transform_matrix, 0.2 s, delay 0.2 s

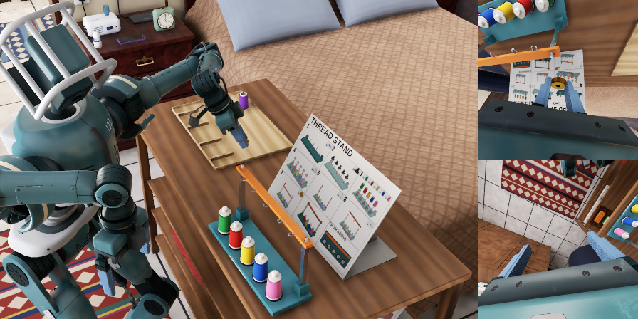R 415 -290 368, 0 0 -100, 0 100 0, 110. L 384 305 290, 42 22 -88, -48 88 0, 27. Base. Camera 953 -899 1220, -35 72 -60, 90 43 0
right matrix: -1.000 0.000 0.000 0.415 0.000 1.000 0.000 -0.290 0.000 0.000 -1.000 0.368; gripper: 0.110
left matrix: -0.772 -0.480 0.416 0.384 -0.425 0.877 0.224 0.305 -0.473 -0.004 -0.881 0.290; gripper: 0.027
base: 0.000 0.000 0.000

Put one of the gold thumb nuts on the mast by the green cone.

left matrix: -0.794 -0.409 0.450 0.393 -0.355 0.912 0.204 0.284 -0.494 0.003 -0.869 0.281; gripper: 0.000
